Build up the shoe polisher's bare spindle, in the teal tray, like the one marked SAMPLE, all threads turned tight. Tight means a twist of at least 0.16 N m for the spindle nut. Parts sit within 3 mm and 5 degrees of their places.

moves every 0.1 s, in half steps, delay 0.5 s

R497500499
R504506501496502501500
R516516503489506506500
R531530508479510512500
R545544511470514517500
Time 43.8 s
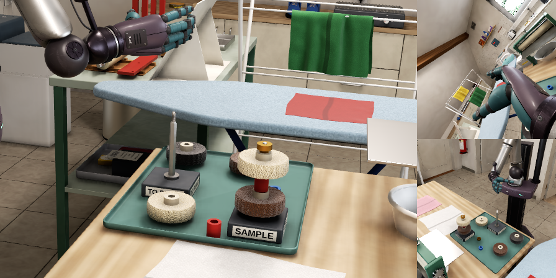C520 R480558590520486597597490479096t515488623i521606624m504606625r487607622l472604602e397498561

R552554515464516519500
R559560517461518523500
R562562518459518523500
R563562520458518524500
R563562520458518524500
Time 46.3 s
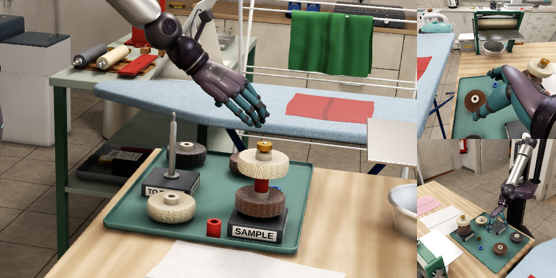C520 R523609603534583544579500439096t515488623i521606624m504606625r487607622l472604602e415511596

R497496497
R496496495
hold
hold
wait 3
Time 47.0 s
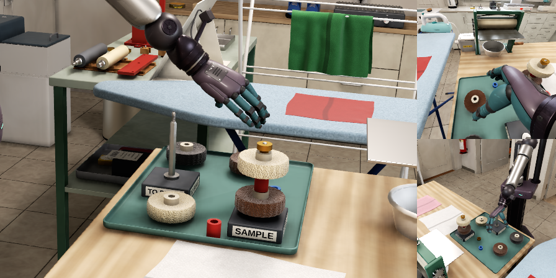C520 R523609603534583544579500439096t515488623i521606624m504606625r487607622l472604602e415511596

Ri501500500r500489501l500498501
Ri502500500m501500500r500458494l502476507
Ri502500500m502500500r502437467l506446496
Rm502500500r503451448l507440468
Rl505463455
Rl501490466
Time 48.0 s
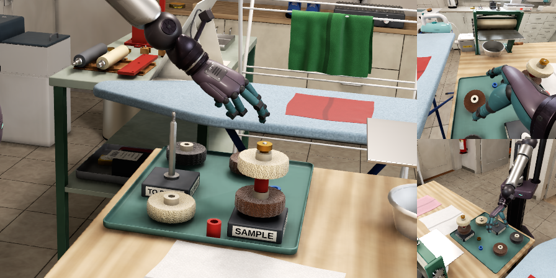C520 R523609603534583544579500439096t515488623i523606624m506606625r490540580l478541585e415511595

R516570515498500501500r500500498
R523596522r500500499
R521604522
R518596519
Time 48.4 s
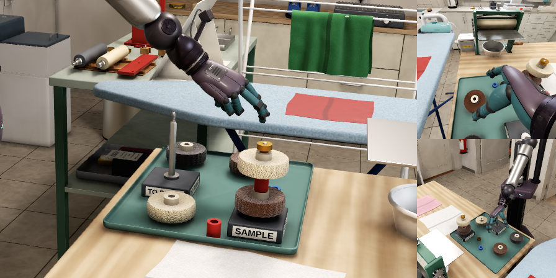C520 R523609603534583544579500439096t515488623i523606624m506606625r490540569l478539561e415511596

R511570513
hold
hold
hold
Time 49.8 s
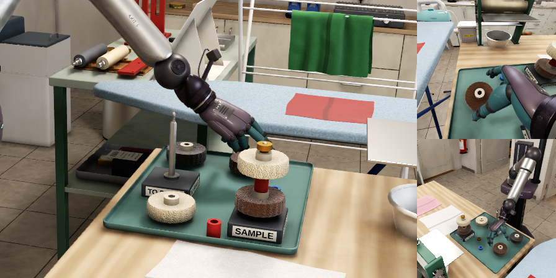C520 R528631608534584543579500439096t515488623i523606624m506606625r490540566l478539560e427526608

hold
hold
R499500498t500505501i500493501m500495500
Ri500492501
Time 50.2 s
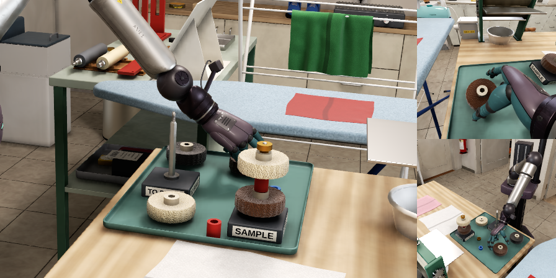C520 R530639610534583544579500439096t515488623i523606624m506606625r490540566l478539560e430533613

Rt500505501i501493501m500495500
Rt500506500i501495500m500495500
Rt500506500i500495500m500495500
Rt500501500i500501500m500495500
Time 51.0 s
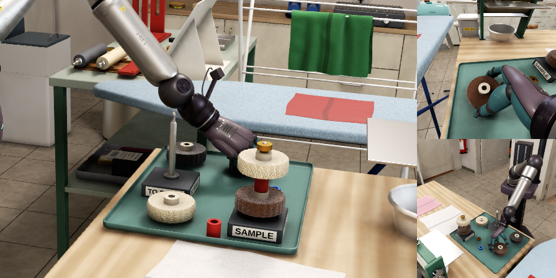C520 R531642611534583544579500439087t515495624i524596625m506599625r490540566l478539560e431535614

R497494499t501531500i499485501m500486500r500500497l501500497
R497474499r500500497
R497446497r500500497l501500497
R491410493500502500500t502529500r500500497
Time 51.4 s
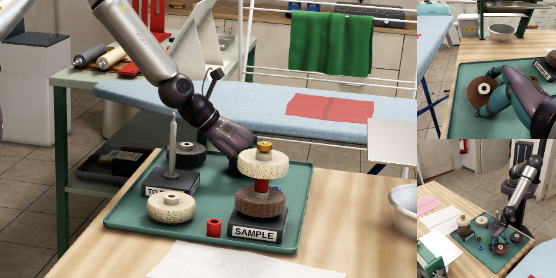C520 R531642611534583544579500439085t515496624i524595625m506597625r490540566l478539560e431535614

R481384483r500500497l500500498
R464372472l500500498
R448372462r500501497l500500498
R428386449
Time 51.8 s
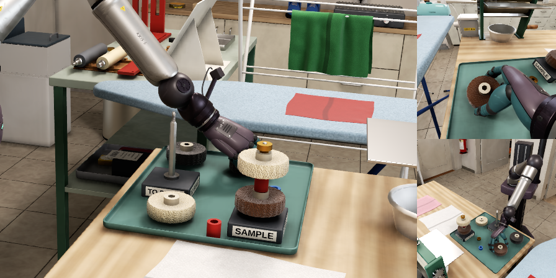C520 R531640611534583544579500439083t514498625i524595625m506597625r490540562l479539557e430533613

R414400438l500501498
R402416429500502500500
R394428426r499501499l500501499
R391434422
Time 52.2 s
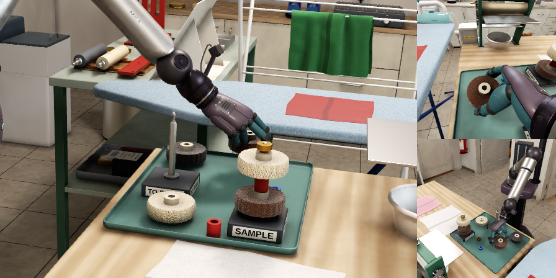C520 R528623609534583544579500438083t515498625i524595625m506597625r491540559l479539554e421519605

R391440422
R402446429r500502499l500501499
R414456440
R427462450
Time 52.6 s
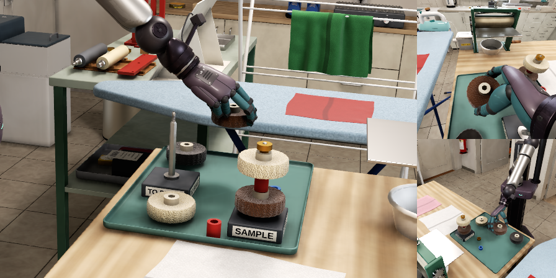C520 R515608599535583543578500438083t515498625i524595625m506597625r491541557l479540552e406507594

R438478457501502502500
R447494464
R463504473
hold
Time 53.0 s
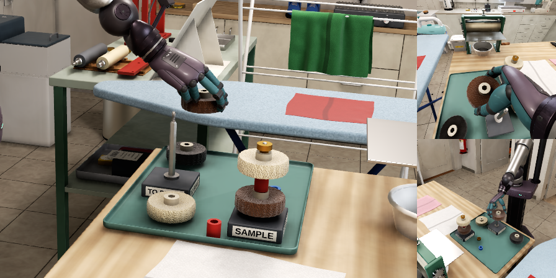C520 R499599588535583543578499438083t515498625i524595625m506597625r490543556l478541551e390499583

R490502491
hold
hold
hold
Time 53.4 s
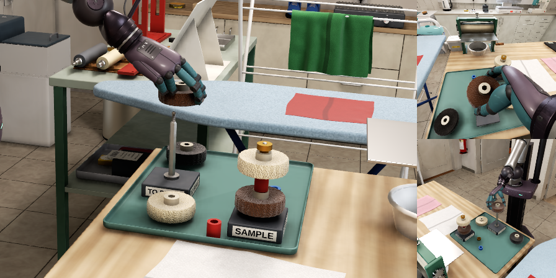C520 R490595582535583543578500437083t515498625i524595625m506597625r490543556l478541550e381497577

hold
R498508501498498501500
R499520503496498501500
R499534503
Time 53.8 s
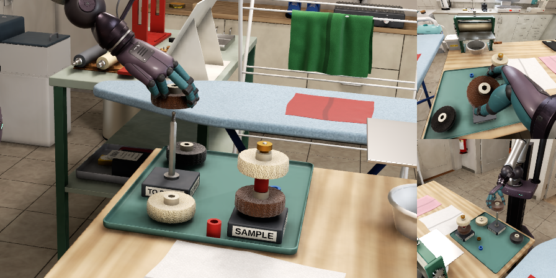C520 R488596580535583543578500437083t515498625i524595625m506597625r490543556l478541550e380497576

R498544501
R499548498
R499552498e550512544
R499562498e561520557
R497574499
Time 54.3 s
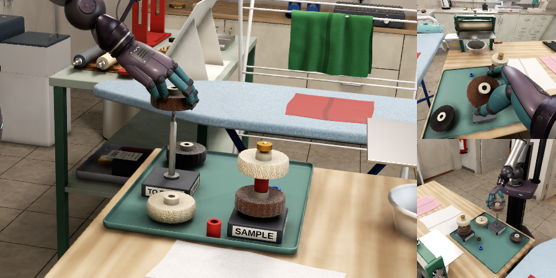C520 R488598581534584542578500437083t515498625i524595625m506597625r490543556l478541550e382497578

R497590499
R499600498
R497602499
R497596499
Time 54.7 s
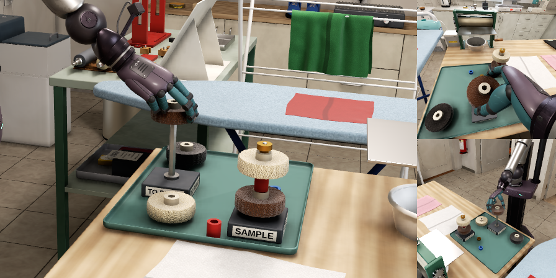C520 R488606581534584542578499438083t515498625i524595625m506596625r490543556l478541550e389499585

R497580499e576568568
R497562499
R497538499
R497520499
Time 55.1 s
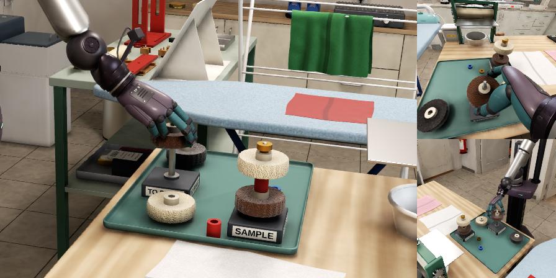C520 R488621581534584542578500438083t515498625i524595625m506596625r490543556l478541550e403506597

hold
Rt502528500i498484501
hold
hold
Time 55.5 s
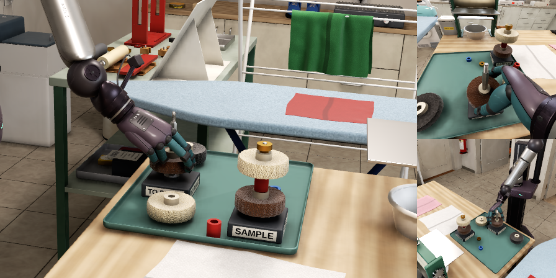C520 R488631581534584542578500438083t515498625i524595625m506597625r490543556l478541550e412514605

Rt500514501i499492501m500493500
R497498499t499500500i501500500m500500501
R497496499t500498500i500502500m500502500
R497492497t500496500i500504500m500504500
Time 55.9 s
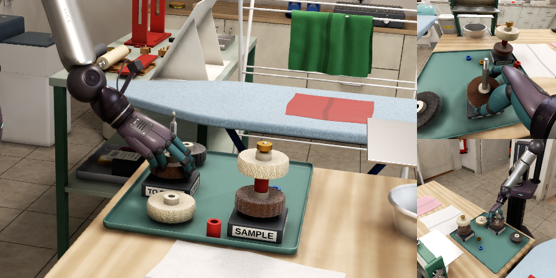C520 R488633581534584542578500437083t515498625i524595625m506597625r490543556l478541550e414516607

R495472493498502501500t500492499i500509499m500508500r500499502l500499501
R488450485499506503500t500503500i500499500m501495500r500497511l501498509
R476436470496514506500t500512500i500498500m501489499r500497510l501498509
R465438451493524511500i500499500
R472452429491530516500t500510500i500502500m500488500
R490468414490536520500t500512500m500488500
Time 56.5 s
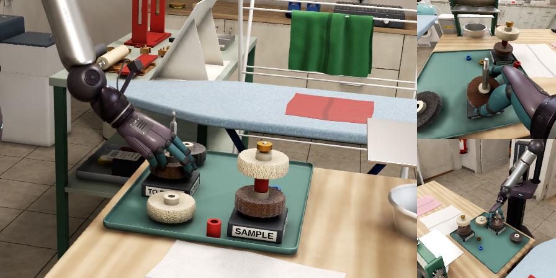C520 R488632581534584542578500438089t515495624i524599625m506599626r490543556l478541550e414516607

R523488400489540523500t500512500m500488500
R553502394489544523500t500510500m500494500
R573514391487546524500t500502500m500495500
R583518389487546524500t500502500m500496500
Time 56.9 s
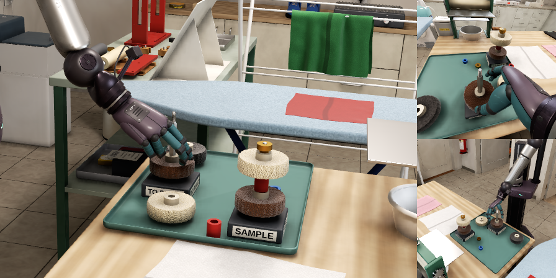C520 R486625577534586538574500433079t515503625i524600625m507592625r490540566l479539559e405509601

R585520388485546524500
R585520388487546524500t500502500e614558486
R582524392487546524500t500502500i500496501m500498500e615568484
R576530400487544524500t501512498i499491502m500493499r500501498l500500498
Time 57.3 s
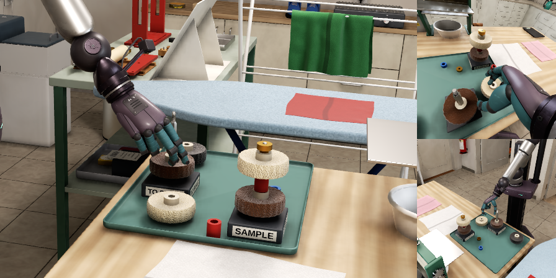C520 R487621563531591527559504420060t515515625i524601625m507579625r490540566l479539560e403506596

R558542426489540521500t500501500i500490500m500501500r500501500l500499500
R539550454491532516500i500491499m500502500r500500501l500500501
R517540477i500494499l500500501
R507524489i500490499
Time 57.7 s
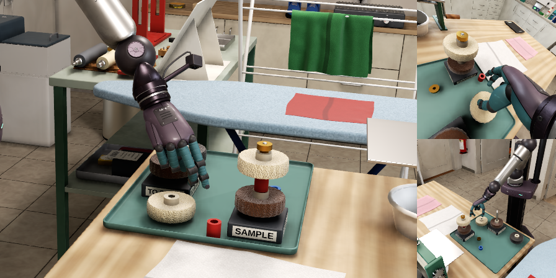C520 R501625544522597512534504406055t515517625i524601625m507575625r490540566l479539560e424516595

Ri500489500
R499502498500502500500i500493500
Rt501511498i500499500m500495499r500500498l501500499
Rt500500499i500496500m500501500r500500499l501500500
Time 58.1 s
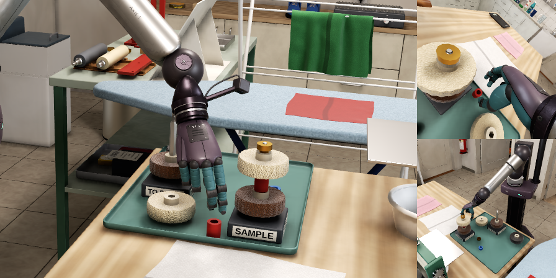C520 R510632532513599503514501401046t515520624i524589626m507574625r490541566l479539560e438527594

Rt500497500
Rm500503501r500500501
Ri500499500
hold
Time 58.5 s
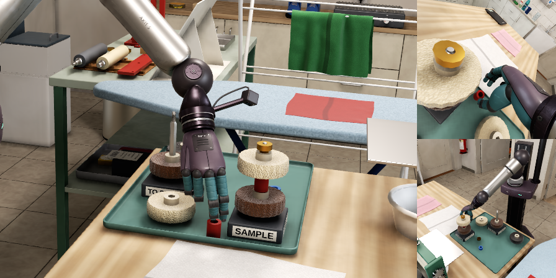C520 R511634531512599502511500401042t515519625i524578625m507574625r490540566l478539560e439529595

hold
R497518497
R495534498498500501500
R495550498
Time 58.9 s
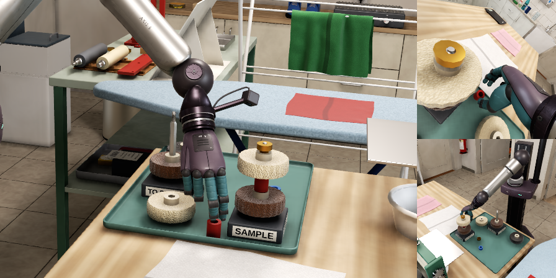C520 R511634531512599502511500401041t515519624i524575625m507575625r490540566l479539560e439529595

R496550499
R497538499
hold
hold
Rt500505500i500495500m500495500
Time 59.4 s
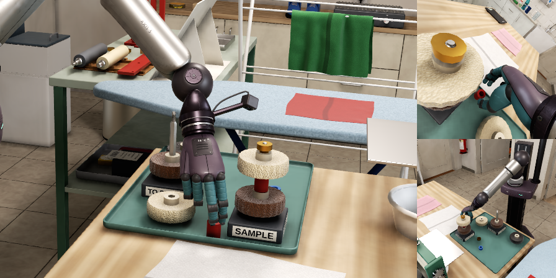C520 R510638531511599501511500401041t515519624i524575625m507575625r490540566l479539560e441531596

hold
Rt500505500i500495500m500495500
Rt500504500i500495500m500495500
Rt500503500i500495500m500494500
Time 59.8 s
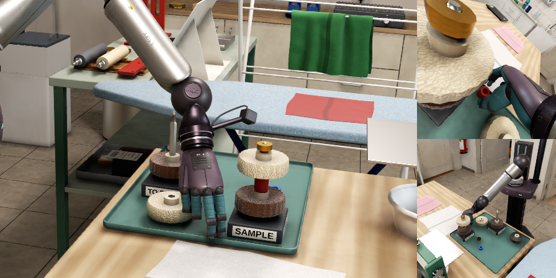C520 R510643531511599501511500401041t515519624i524575625m507575625r490540566l479539560e443534596

Rt500504500i500495500m500494500
Rt500504500i500495500m500494499
Rt500504500i500495500m500493499
Rt500499500i500499500
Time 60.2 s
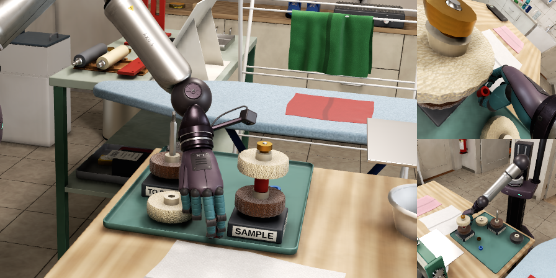C520 R510643531511599501511500401031t515524624i524569625m507570626r490540566l479539560e443534596

Rm500495500
Rt500504499i500497499m500499499
Rt500511498i499494499m499498499r500500498l500500498
R497496499r500500497l500500497
